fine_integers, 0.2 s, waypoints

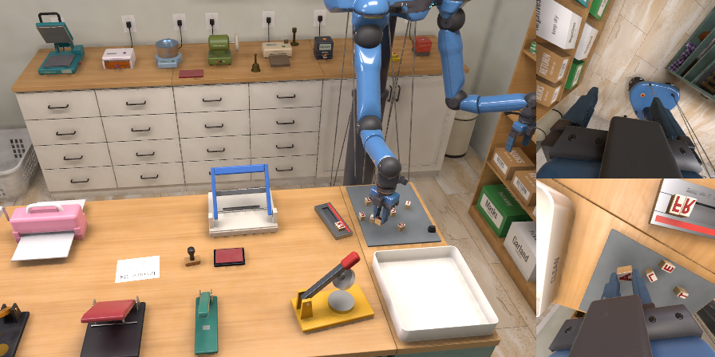R 564 -433 90, 1 0 -100, -95 -30 -1, 25. L 451 395 101, 0 0 -100, 0 -100 0, 94. Base. Camera 1580 -1397 1266, -72 36 -60, 44 90 0
56429,-43280,8979,-25282,18562,-139,2484,45113,39521,10140,31412,0,-9,9400,0,0,0

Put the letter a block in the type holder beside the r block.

52861,-46964,8945,-28320,13681,-8,0,45110,39535,10132,31417,0,-8,9400,-2,-8,0
